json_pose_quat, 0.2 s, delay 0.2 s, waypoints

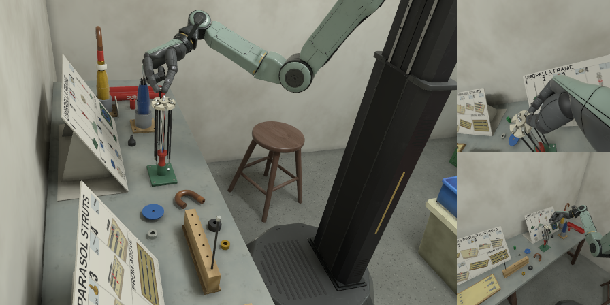R 622 -108 284, 7 80 -60, 99 -12 -3, 0, tips 20 44 148, 22 67 150, 8 54 76, -13 51 67. Base. Camera 759 895 757, -29 -78 -55, -96 27 12
{"arm": {"position": [0.622, -0.108, 0.284], "rotation": [0.308, -0.672, -0.589, -0.326], "gripper": 0.000, "thumb": [0.020, 0.044, 0.148], "index": [0.022, 0.067, 0.150], "middle": [0.008, 0.054, 0.076], "ring": [-0.013, 0.051, 0.067]}, "base": [0.000, 0.000, 0.000]}

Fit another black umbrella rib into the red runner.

{"arm": {"position": [0.622, -0.096, 0.282], "rotation": [0.310, -0.674, -0.587, -0.324], "thumb": [0.021, 0.054, 0.146], "index": [0.024, 0.057, 0.146], "ring": [-0.013, 0.051, 0.068]}}
